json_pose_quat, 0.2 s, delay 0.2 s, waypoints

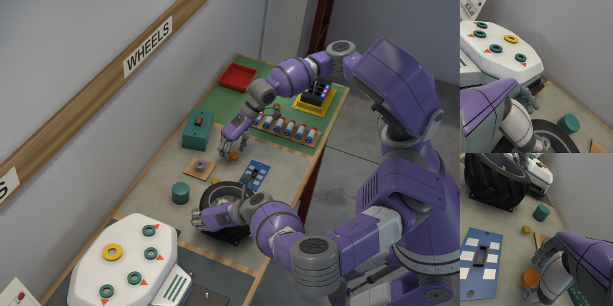R 516 -199 896, 0 0 -100, 67 74 0, 46, tips 15 16 124, 24 77 126, 7 77 125, -10 40 66. L 535 123 981, 34 -71 -61, -77 -59 26, 53, tips 15 -13 125, 21 -80 125, 4 -81 126, -12 -82 122. Base. Camera 369 1076 2149, 9 -71 -70, -98 -19 7
{"right": {"position": [0.516, -0.199, 0.896], "rotation": [0.002, 0.361, 0.933, 0.000], "gripper": 0.046, "thumb": [0.015, 0.016, 0.124], "index": [0.024, 0.077, 0.126], "middle": [0.007, 0.077, 0.125], "ring": [-0.010, 0.040, 0.066]}, "left": {"position": [0.535, 0.123, 0.981], "rotation": [0.294, 0.828, -0.346, 0.330], "gripper": 0.053, "thumb": [0.015, -0.013, 0.125], "index": [0.021, -0.080, 0.125], "middle": [0.004, -0.081, 0.126], "ring": [-0.012, -0.082, 0.122]}, "base": [0.000, 0.000, 0.000]}

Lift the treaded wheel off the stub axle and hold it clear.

{"right": {"position": [0.516, -0.199, 0.946], "thumb": [0.014, 0.016, 0.124], "index": [0.024, 0.076, 0.126]}, "left": {"position": [0.535, 0.123, 0.947], "rotation": [0.293, 0.828, -0.344, 0.333], "index": [0.021, -0.081, 0.125], "middle": [0.004, -0.081, 0.125]}}
